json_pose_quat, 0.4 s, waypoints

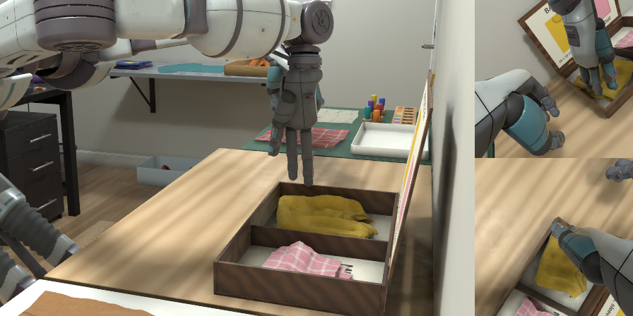R 778 -171 148, 5 -74 -68, 5 68 -73, 35, tips 73 128 91, 38 178 119, 6 189 126. L 731 61 174, 0 -1 -100, -97 25 0, 28, tips 22 -34 153, 30 -82 154, 5 -82 154. Base. Camera 998 -1203 438, -29 92 -27, 95 30 0
{"right": {"position": [0.778, -0.171, 0.148], "rotation": [0.030, 0.013, 0.915, -0.401], "gripper": 0.035, "thumb": [0.073, 0.128, 0.091], "index": [0.038, 0.178, 0.119], "middle": [0.006, 0.189, 0.126]}, "left": {"position": [0.731, 0.061, 0.174], "rotation": [0.001, 0.611, -0.792, 0.002], "gripper": 0.028, "thumb": [0.022, -0.034, 0.153], "index": [0.030, -0.082, 0.154], "middle": [0.005, -0.082, 0.154]}, "base": [0.000, 0.000, 0.000]}

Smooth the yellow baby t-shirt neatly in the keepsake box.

{"right": {"position": [0.778, -0.171, 0.137], "thumb": [0.073, 0.128, 0.092]}}
